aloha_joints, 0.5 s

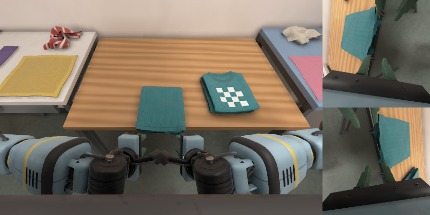R joints 86 32 -101 137 10 -92 12, 384 -60 32, 66 20 -73, 74 -1 67, 33. L joints 82 33 -97 137 9 -91 8, 386 61 33, 65 -21 -73, -74 0 -67, 33. Torso joints 414. Base. Head 0 54. Camera 183 0 511, 59 0 -81, 0 -100 0
[1.434, 0.573, -1.686, 2.396, 0.165, -1.592, 0.134, 0.30, 1.494, 0.555, -1.754, 2.395, 0.173, -1.597, 0.209, 0.30, 0.414, 0.000, 0.000, 0.000, -0.001, 0.942]

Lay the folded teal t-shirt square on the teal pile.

[1.357, 0.534, -1.869, 2.359, -0.318, -1.684, 0.172, 0.42, 1.428, 0.493, -1.946, 2.344, -0.285, -1.730, 0.259, 0.43, 0.415, 0.000, 0.000, 0.000, -0.003, 0.942]
